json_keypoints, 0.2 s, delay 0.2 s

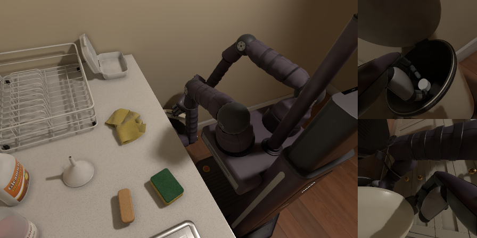R 503 200 565, 23 56 -80, -86 51 10, 0, tips 21 47 89, 16 42 141, 6 35 80, -9 32 70, -23 31 62. L 487 196 316, 22 -2 -98, -97 7 -22, 22, tips 16 -13 140, 15 -63 141, 7 -38 66, -9 -36 58, -23 -35 52. Camera -298 639 1570, 56 -34 -75, -43 -90 9
{"right": {"points": [474.8, 132.7, 660.3, 511.2, 194.6, 563.6, 494.0, 204.7, 565.7], "thumb": [21.4, 46.5, 89.1], "index": [15.5, 42.4, 140.8], "middle": [6.3, 35.0, 79.7], "ring": [-8.8, 32.4, 70.4], "little": [-22.5, 31.2, 62.4]}, "left": {"points": [460.6, 198.3, 432.7, 466.5, 197.9, 311.0, 507.4, 195.1, 320.2], "thumb": [15.7, -13.4, 139.5], "index": [15.4, -63.0, 140.7], "middle": [7.0, -37.8, 65.7], "ring": [-9.3, -36.4, 57.8], "little": [-23.4, -35.3, 51.6]}}

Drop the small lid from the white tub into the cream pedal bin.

{"right": {"points": [474.9, 132.6, 660.4, 511.2, 194.5, 563.7, 494.1, 204.6, 565.8], "thumb": [21.4, 46.4, 89.2], "index": [15.6, 41.5, 140.4], "middle": [6.2, 35.1, 79.6], "ring": [-8.8, 31.9, 70.9], "little": [-22.5, 31.2, 62.3]}, "left": {"points": [460.6, 198.3, 432.7, 462.7, 198.1, 310.2, 511.1, 194.8, 321.1], "thumb": [14.6, -10.4, 139.6], "index": [15.4, -74.0, 140.7], "middle": [7.0, -35.5, 78.5], "ring": [-9.3, -32.5, 68.1], "little": [-22.5, -32.4, 61.7]}}
